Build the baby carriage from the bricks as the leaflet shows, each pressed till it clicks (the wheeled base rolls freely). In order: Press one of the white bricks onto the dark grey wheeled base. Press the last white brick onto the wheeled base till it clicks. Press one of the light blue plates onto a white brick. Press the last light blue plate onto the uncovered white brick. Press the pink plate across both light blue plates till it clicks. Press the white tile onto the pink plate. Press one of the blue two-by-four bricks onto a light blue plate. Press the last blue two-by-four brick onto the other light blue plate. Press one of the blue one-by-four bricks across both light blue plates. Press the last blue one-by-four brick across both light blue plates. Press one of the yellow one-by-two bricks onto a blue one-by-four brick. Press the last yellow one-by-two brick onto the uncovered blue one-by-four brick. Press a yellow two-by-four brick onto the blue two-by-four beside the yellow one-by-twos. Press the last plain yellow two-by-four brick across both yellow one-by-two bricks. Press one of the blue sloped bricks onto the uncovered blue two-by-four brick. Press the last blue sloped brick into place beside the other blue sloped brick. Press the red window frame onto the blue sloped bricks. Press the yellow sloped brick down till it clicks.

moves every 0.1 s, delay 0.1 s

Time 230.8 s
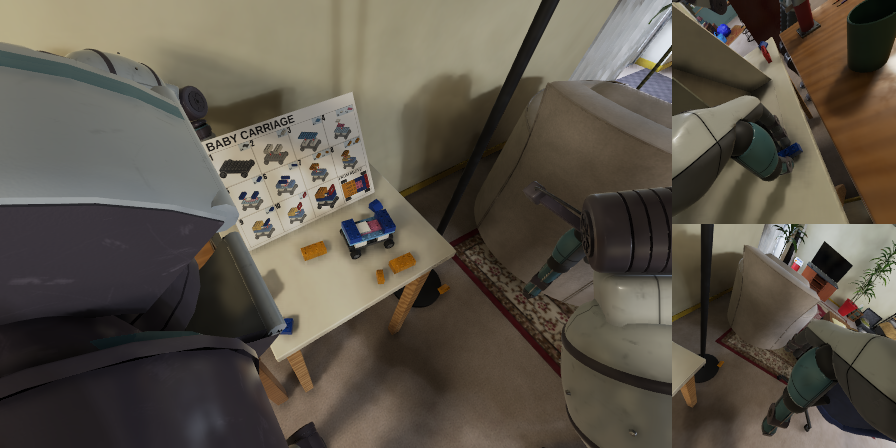C553 R597612312500600501585500552119t521486652i530630654m506630655e588629208 L412668408489599513437484576017t522460653i530423654m506423654e370542345 E558553

Lt500496500i500504500m500504500
Lt500499500i500504500m500505500
Lt500498499i500501500m500500499
Lt500493498i500503499m500500499
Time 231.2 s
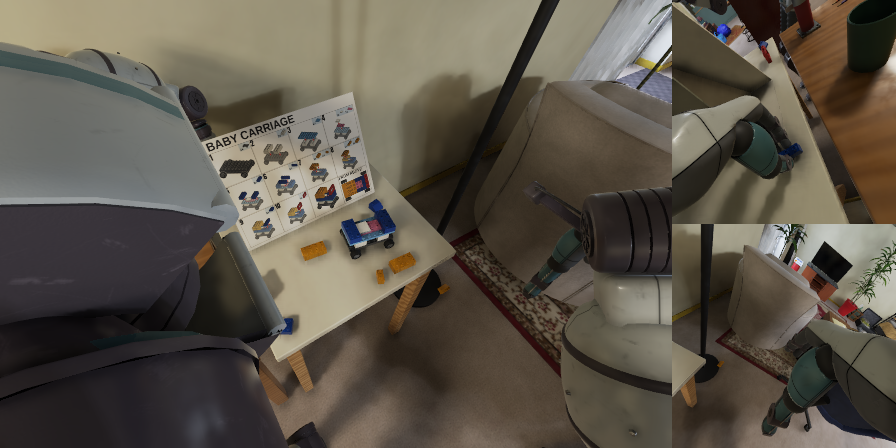C553 R597612312500600501585500552119t521486652i530630654m506630655e588629208 L412668408489599513437484576013t522459654i530426655m506426655e370542345 E558553

Lt501488497i500505498m500501499
Lt501488497i499506498m500503499
Li499507498m500505499
hold
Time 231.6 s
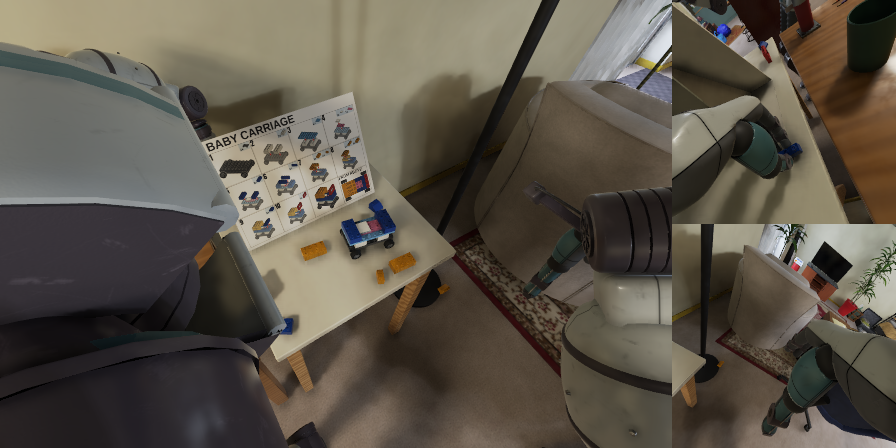C553 R597612312500600501585500552119t521486652i530630654m506630655e588629208 L412668408489599513437484576011t522457653i530426654m506425654e370542345 E558553

hold
Lt501489497
L500499500
L500490500
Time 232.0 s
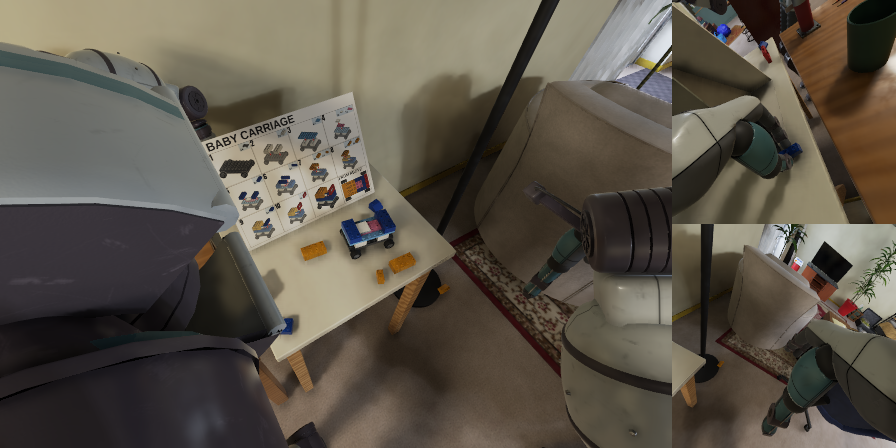C553 R597612312500600501585500552119t521486652i530630654m506630655e588629208 L412668408489599513437484576010t522457653i529426655m506426654e370542345 E558553

L500480500
L501467501
L503457501500501500500
L505450503500502500500e490491487
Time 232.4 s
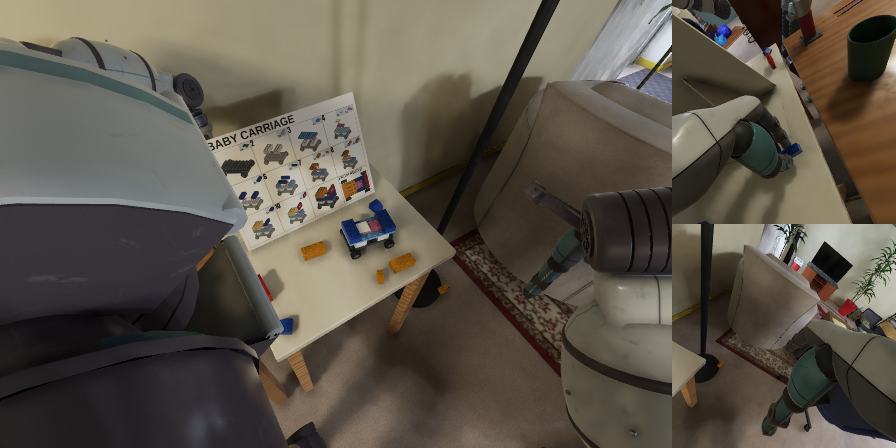C553 R597612312500600501585500552119t521486652i530630654m506630655e588629208 L412658408490599513437483576010t522457653i529426655m506426655e368540342 E558553

L508447504e492492489
L512447507499502500500e496492494
L515448509499503500500e500492500
L519449511500503500500e503494505
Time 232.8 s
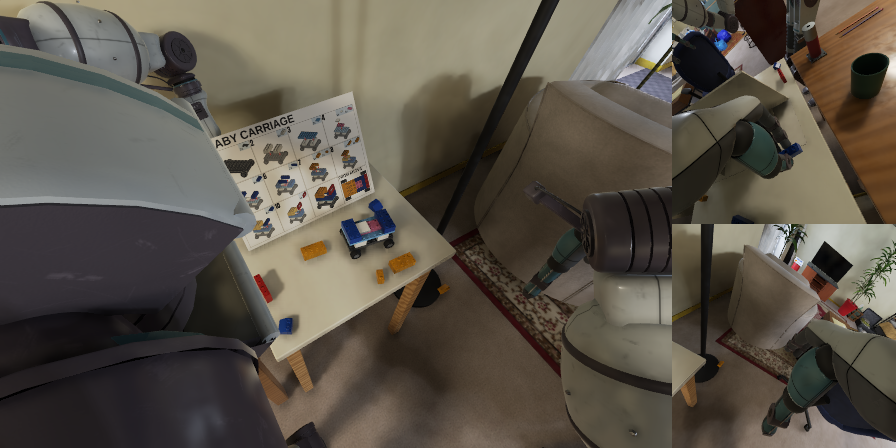C553 R597612312500600501585500552119t521486652i530630654m506630655e588629209 L416636410490599513440484578010t522457653i529426655m506426655e364535337 E558553

L523451513500503500500
L527454514500503500500
L530456515499503500500
L534459517499503500500
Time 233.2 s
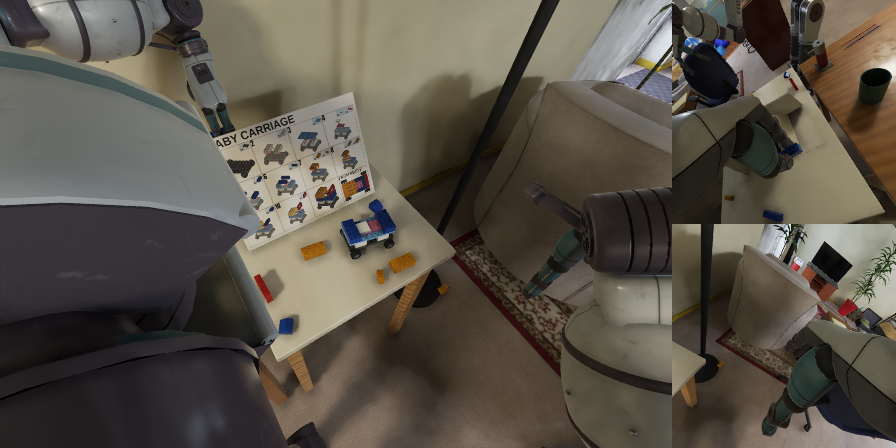C553 R597612312500600501585500552119t521486652i530630654m506630655e589629208 L426616416491599514443483581010t522457653i529426655m506426655e366533339 E558553

L537462518500503500500
L541466517500503500500e522504526
L544469516500503501500e525505528
L547473514500503501500e527503528
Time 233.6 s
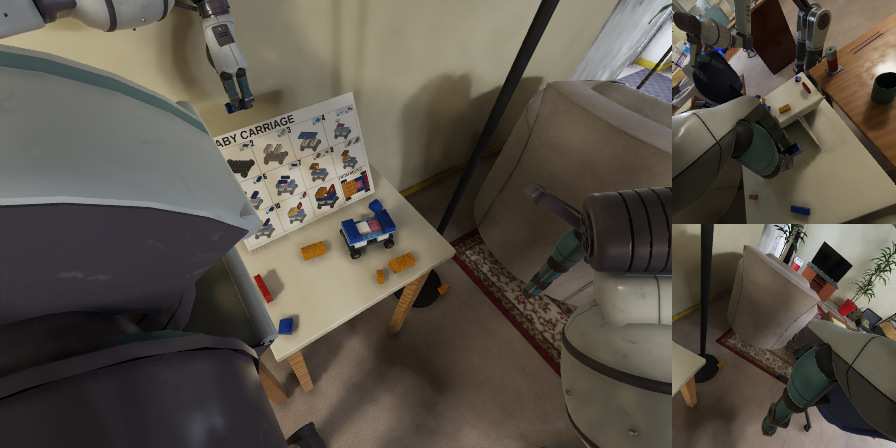C553 R597612312500600501585500552119t521486652i530630654m506630655e588629208 L441600423492599514447484583010t522457653i529426655m506426655e373532349 E558553

L550476512500503500500e528502527
L552481508500503500500e529503526
L554484504e529503525
L554491497500503500500
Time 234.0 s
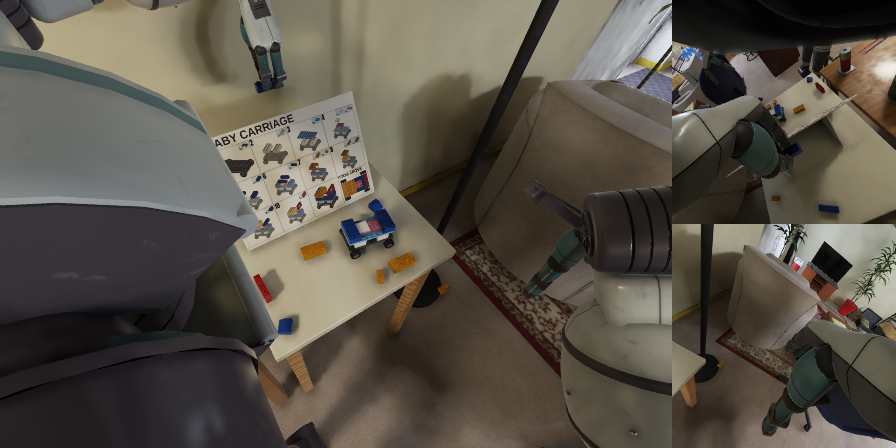C553 R597612312500600501585500552119t521486652i530630654m506630655e588629208 L462590427492599514450484585010t522457653i529426655m506426655e385533360 E558553

L553496490500503500500
L551504481500503500500
L548508476501503499500
L544512470500503499500
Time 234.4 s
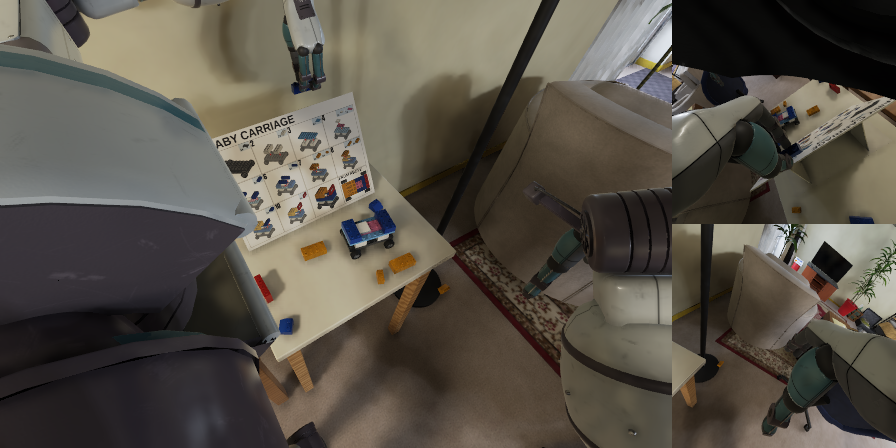C553 R597613312500600500585500552119t521486652i530630654m506630655e588629208 L484591422492599514454483587010t522457653i529426655m506426655e396535369 E558553

L539516466500503499500
L535520462500503499500
L531523461500503499500
L528526460499503499500
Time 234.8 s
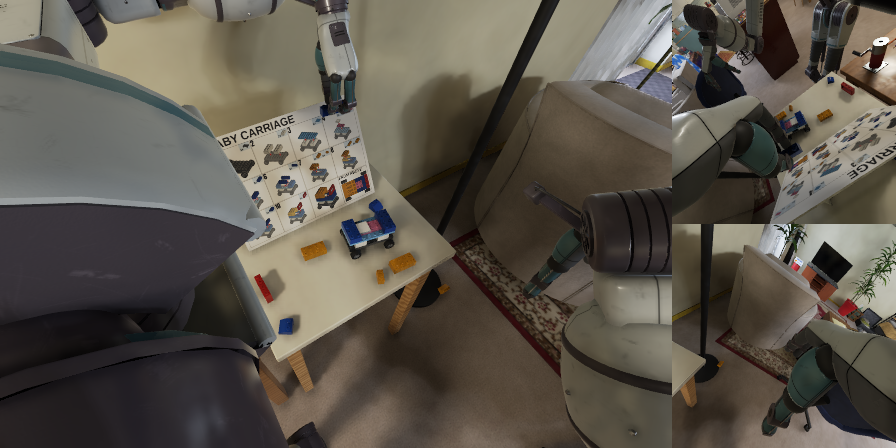C553 R597612312500600501585500552119t521486652i530630654m506630655e588629208 L501598408492598516458483589010t522457653i529426655m506426655e401535372 E558553

L525529459499503499500
L521532459499503499500
L519534461500503499500
L517537463500503499500
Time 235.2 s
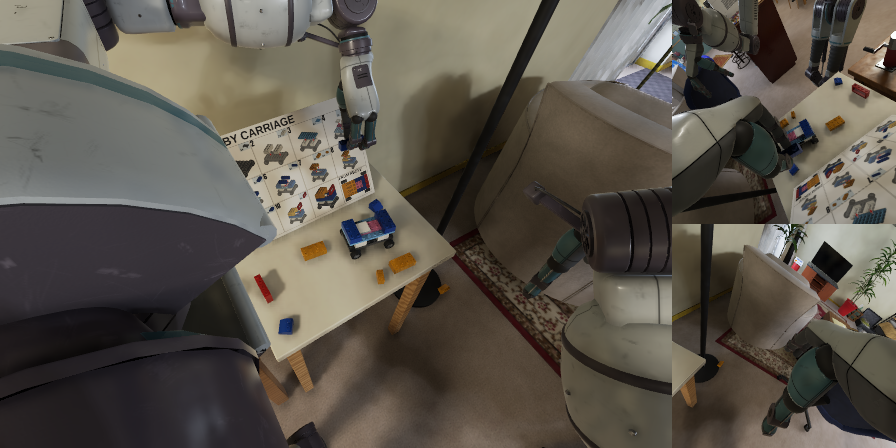C553 R597612312500600501585500552119t521486652i530630654m506630655e588629208 L511610391493599515462483591010t522457653i529426655m506426655e405536374 E558553

L516540464499503499500
L514543468499503499500t500495498i500504499m500502499
L511546473t500496499
L508547480500502500500t499506503i501498502m500501502
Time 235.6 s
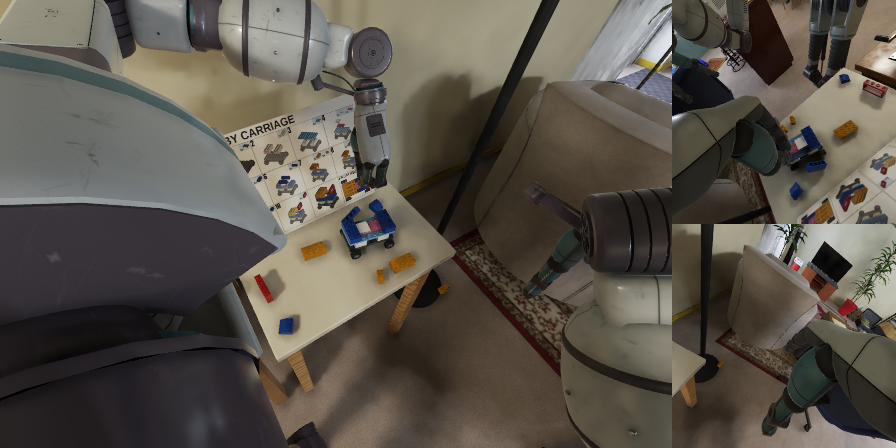C553 R597612312500600501585500552119t521486652i530630654m506630655e588629208 L517627377494599516465483592000t522448651i529432653m506430653e410539377 E558553

L505545486t499504503i501500502m500502502
L503537493500501499500t500501502i500502501m500503501e511506505
L501526497t500497501i500505500m500505500e507502503
L500512500t501495499i500504499m500502499
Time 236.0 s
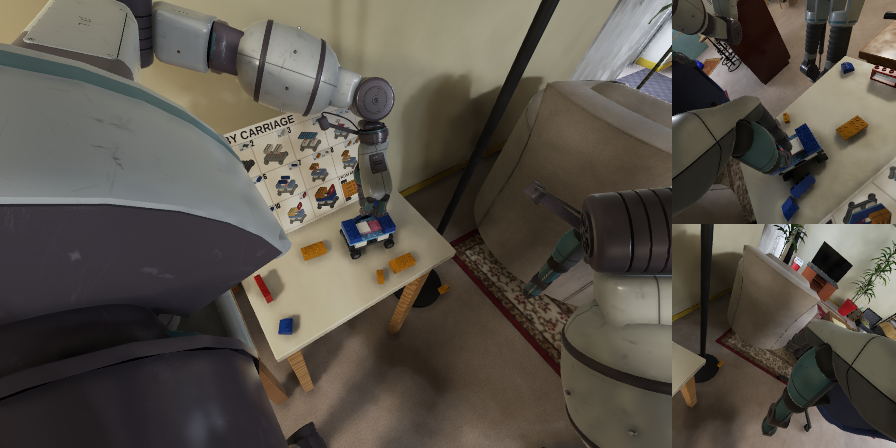C553 R597612312500600501585500552119t521486652i530630654m506630655e588629208 L519644371494599516467483593000t521451653i530432655m506433655e416543379 E558553

Lt501490497i500507498m500504499
Lt501490497i499507498m500504499
L500500500t500496499i499504499m500502500
Lt500498499i500503499m500500501
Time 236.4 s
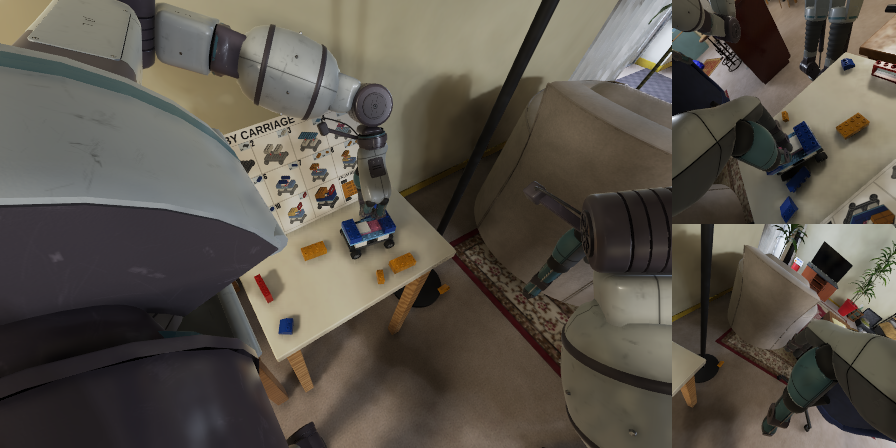C553 R597612312500600501585500552119t521486652i530630654m506630655e589629208 L519646372495599516467483593000t521448653i530434655m506437654e417543380 E558553

Lt500499499m500499500
hold
Lt501497499
Lt501495499i499503499m500501500
Lm500501500
Lt500504501i499492502m501504496
Lt500522504i500469505m502513479
Lt498539503i498454502m502515457
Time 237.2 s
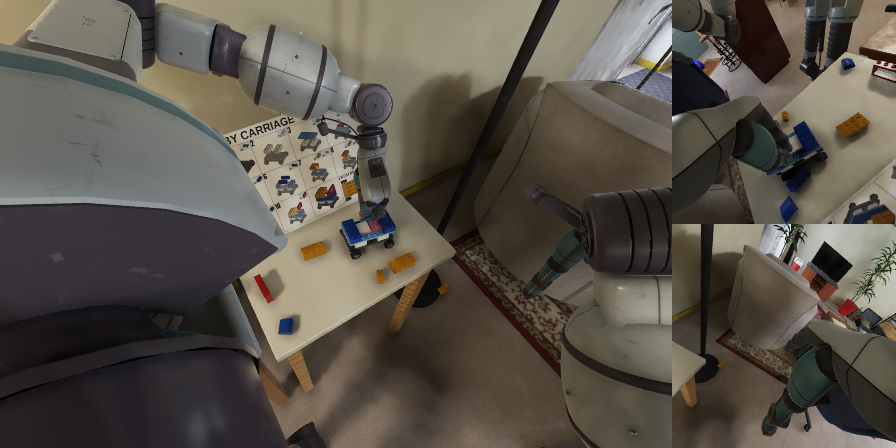C553 R597612312500600501585500552119t521486652i530630654m506630655e588629208 L519646371495599516467483593000t521449653i529433655m506437653e417543380 E558553

Lt501548500i495455498m502505449
Lt502536498i493465494m501497466
Lt502527496
Lt500516496i497491497m500498496
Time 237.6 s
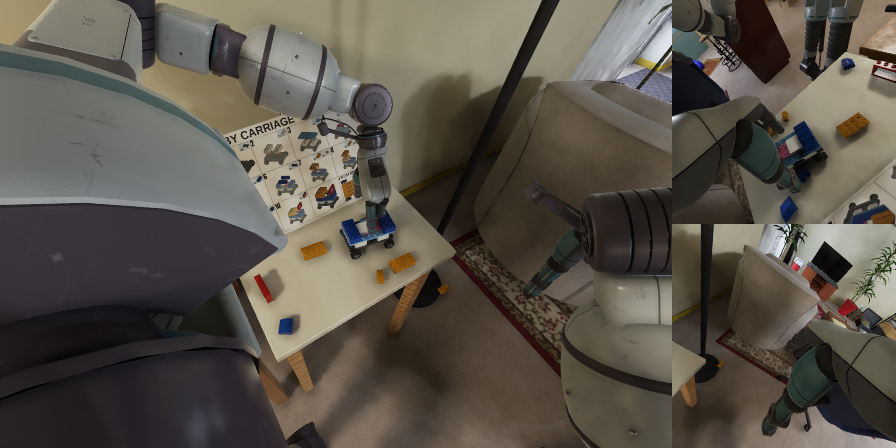C553 R597612312500600501585500552119t521486652i530630654m506630655e588629208 L519646371495599516467483593064t521498656i525379656m509449599e417543380 E558553

Lm500498496
Lm500498497
hold
L500499500500499500500t500494501i500502500
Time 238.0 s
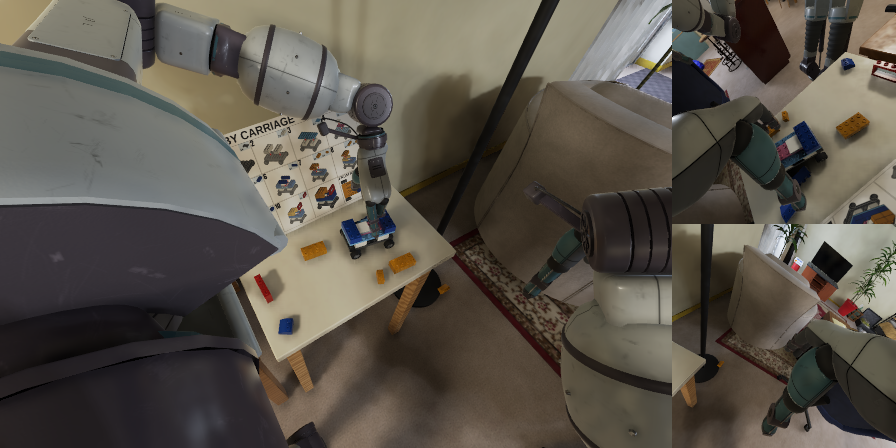C553 R597612312500600501585500552119t521486652i530630654m506630655e588629208 L519646371495599516467483593085t521513652i522370653m509446593e417543380 E558553

L500494501499496501500t500490502i500505502
L501489503499492501500t500488501i500508502
L501488505498488501500t500489500i500510501
L501490507497484501500t500490499i500511500
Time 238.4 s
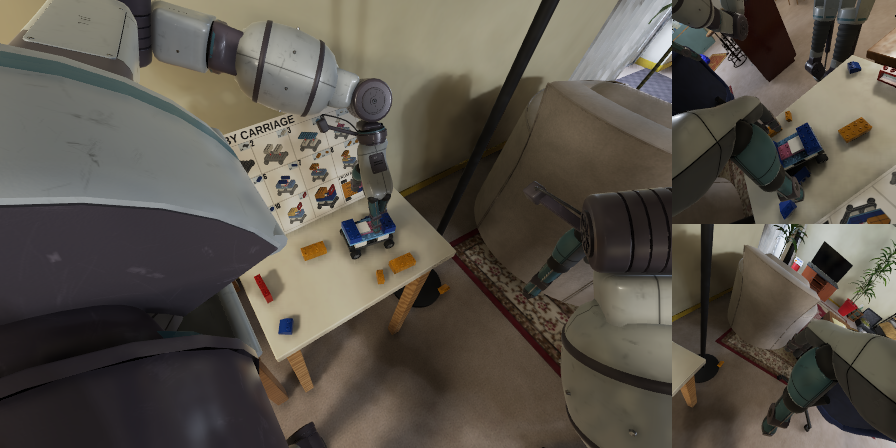C553 R597612312500600501585500552119t521486652i530630654m506630655e588629208 L519643372492599514460484590070t522502654i522377655m509445593e416543379 E558553

L502492508497483502500t500490500i500510500
L502493509497482502500t500494500i500510500
L502494510497482501500t500494500i500506500
L502496511497483500500i500505500
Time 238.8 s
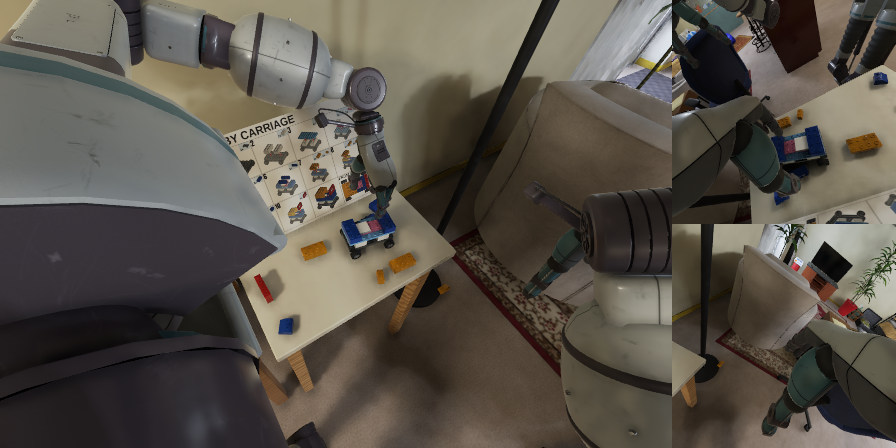C553 R597612312500600501585500552119t521486652i530630654m506630655e588629208 L520640375487599507439486578052t522491653i522391655m509445593e413542378 E558553

L502498511497483500500t500499500i500501500
L501501511496482500500t500495500i500506500m500500498
L501505510496483500500t500499500i500501500m499500500
L501507509497483500500t500495500i500505500m500500499
